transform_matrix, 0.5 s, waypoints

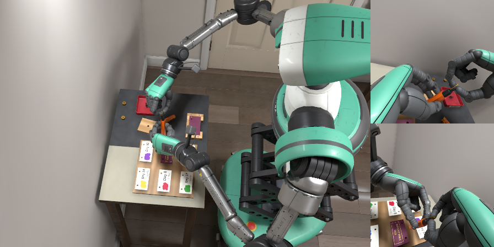R 504 -27 848, -9 48 -87, 60 73 33, 0, tips 18 37 106, 19 53 108, 7 43 69, -10 40 61, -21 40 56. L 497 0 821, 15 -87 -46, -98 -17 0, 10, tips 15 -31 126, 24 -57 126, 5 -56 126, -10 -43 57, -21 -39 54. Base. Camera 381 687 1988, 3 -52 -85, -99 -11 4
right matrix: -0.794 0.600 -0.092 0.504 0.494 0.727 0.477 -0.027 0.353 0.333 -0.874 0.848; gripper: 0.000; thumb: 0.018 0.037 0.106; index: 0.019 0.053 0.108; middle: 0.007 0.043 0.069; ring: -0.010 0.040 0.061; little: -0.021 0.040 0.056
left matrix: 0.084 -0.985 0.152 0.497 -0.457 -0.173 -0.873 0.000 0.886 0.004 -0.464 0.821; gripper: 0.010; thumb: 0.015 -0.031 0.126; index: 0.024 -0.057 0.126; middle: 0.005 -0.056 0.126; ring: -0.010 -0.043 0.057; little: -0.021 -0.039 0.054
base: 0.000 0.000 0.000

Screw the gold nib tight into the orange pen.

right matrix: -0.287 0.953 -0.096 0.502 0.824 0.297 0.482 -0.029 0.488 0.059 -0.871 0.848; gripper: 0.001; thumb: 0.019 0.051 0.098; index: 0.022 0.039 0.098; middle: 0.007 0.043 0.065; ring: -0.010 0.041 0.058; little: -0.021 0.041 0.053
left matrix: 0.085 -0.985 0.149 0.497 -0.465 -0.172 -0.868 0.001 0.881 0.004 -0.473 0.820; gripper: 0.000; thumb: 0.017 -0.056 0.117; index: 0.021 -0.047 0.122; middle: 0.005 -0.044 0.119; ring: -0.010 -0.042 0.057
